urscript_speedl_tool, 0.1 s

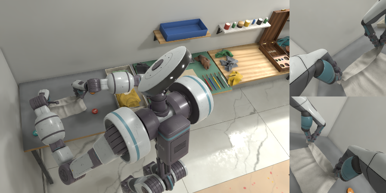R -324 1429 1102, -13 99 10, -76 -16 63, 0, tips 19 51 153, 31 59 154, 5 63 156. L -515 1432 1014, -4 99 14, 29 15 -94, 0, tips 21 -51 154, 31 -60 154, 4 -62 155. Base. Camera 1531, 8 78 61, 99 -10 0

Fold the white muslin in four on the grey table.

speedl(in_tool([0.024, -0.061, 0.014, -0.05, 0.01, 0.00]), a=5) # right
rq_move(254) # right
set_thumb([0.000, 0.000, 0.000]) # right
set_index([0.000, 0.000, 0.000]) # right
set_middle([0.000, 0.000, 0.000]) # right
speedl(in_tool([0.015, 0.076, 0.014, 0.11, 0.03, -0.01]), a=5) # left
rq_move(255) # left
set_thumb([0.000, 0.000, 0.000]) # left
set_index([0.000, 0.000, 0.000]) # left
set_middle([0.000, 0.000, 0.000]) # left
set_base([0.000, 0.000, 0.00])
